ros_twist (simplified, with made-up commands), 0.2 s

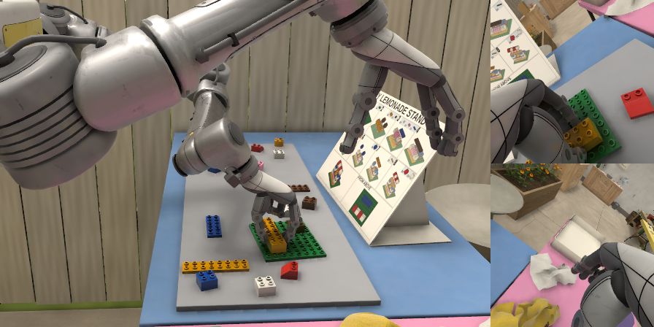R 689 -400 350, 0 0 -100, 100 0 0, 104, tips 9 -10 133, 25 112 135, 7 113 135, -11 113 131. L 596 -69 43, 1 1 -100, -99 -12 -1, 25, tips 15 -31 134, 26 -72 135, 7 -72 135, -11 -46 60. Base. Camera 447 -998 538, 9 94 -34, 100 -8 2

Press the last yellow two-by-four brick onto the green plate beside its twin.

right_twist: {linear: {x: 0.000, y: 0.000, z: 0.000}, angular: {x: 0.00, y: 0.00, z: 0.00}}
right_gripper: {position: 0.104}
right_thumb: {thumb_x: 0.000, thumb_y: 0.000, thumb_z: 0.000}
right_index: {index_x: 0.000, index_y: 0.000, index_z: 0.000}
right_middle: {middle_x: 0.000, middle_y: 0.000, middle_z: 0.000}
right_ring: {ring_x: 0.000, ring_y: 0.000, ring_z: 0.000}
left_twist: {linear: {x: 0.005, y: 0.001, z: 0.013}, angular: {x: 0.00, y: 0.00, z: 0.00}}
left_gripper: {position: 0.011}
left_thumb: {thumb_x: 0.000, thumb_y: 0.000, thumb_z: 0.000}
left_index: {index_x: 0.000, index_y: 0.000, index_z: 0.000}
left_middle: {middle_x: 0.000, middle_y: 0.000, middle_z: 0.000}
left_ring: {ring_x: 0.000, ring_y: 0.000, ring_z: 0.000}
cmd_vel: {linear: {x: 0.000, y: 0.000}, angular: {z: 0.00}}
